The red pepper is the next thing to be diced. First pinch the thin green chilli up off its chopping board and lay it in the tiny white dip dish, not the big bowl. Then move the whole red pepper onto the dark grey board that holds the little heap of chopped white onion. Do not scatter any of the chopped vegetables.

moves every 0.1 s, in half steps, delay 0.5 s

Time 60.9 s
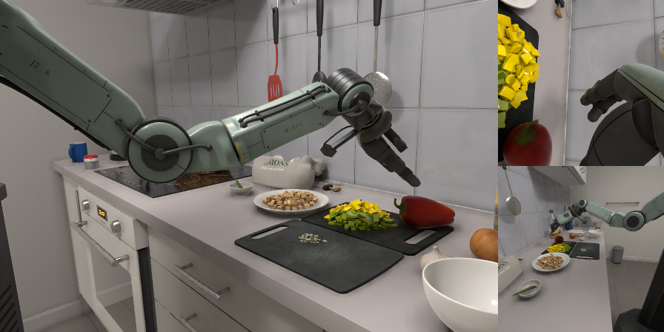C511 R584543445569573497509495600114t520488647i529625649m508616651r487548580e464519397

R525548500t500511500i500491499m500489500
R530560502501502502500t500506500i500494500m500495500
R530560500t500504500i500494500m500495500
R529552498t500505500m500498500
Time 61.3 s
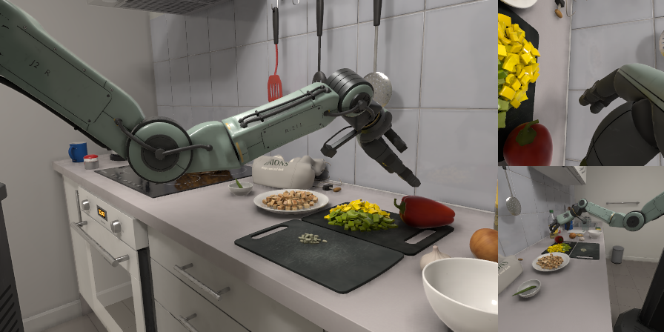C511 R584544445569573497509495600112t520491648i531622650m508622650r487548580e464519397

R524544498t500509500i500496500m500496500r500500498
R520534498502502499500t500502500i500497500r500501500
R513524500t500502500i500494500m500495500r500500501
R507516501t500504500i500492500m500493500r500500501
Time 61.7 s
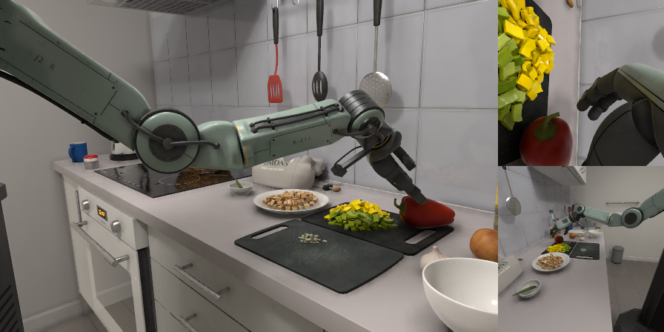C511 R591557445568574497510495599088t520504649i530611650m508610649r487548580e469513397

R503508501t500508500i500490500m500490500
Rt500510500i500490500m500489500
Rt500505500i500489500m500489500
Rt500502500i500500501m500501500
